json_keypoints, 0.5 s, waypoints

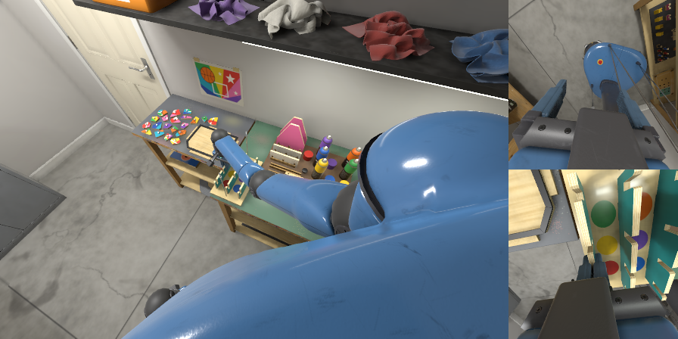R 629 -148 929, 1 1 -100, -79 -61 -2, 8. L 172 220 884, 0 0 -100, 5 -100 0, 94. Base. Head -28 58. Camera 92 -32 1741, 47 -25 -85, -47 -88 0
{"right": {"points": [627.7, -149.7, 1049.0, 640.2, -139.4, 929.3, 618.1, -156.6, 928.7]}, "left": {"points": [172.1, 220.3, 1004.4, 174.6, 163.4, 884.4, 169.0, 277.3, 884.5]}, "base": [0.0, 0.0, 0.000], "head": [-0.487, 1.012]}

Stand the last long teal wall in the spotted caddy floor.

{"right": {"points": [611.5, -159.9, 1050.7, 632.1, -143.7, 933.2, 616.4, -155.9, 930.5]}, "left": {"points": [171.8, 220.2, 1004.6, 174.4, 163.3, 884.6, 168.8, 277.2, 884.7]}, "base": [0.1, -0.1, -0.001], "head": [-0.489, 1.011]}
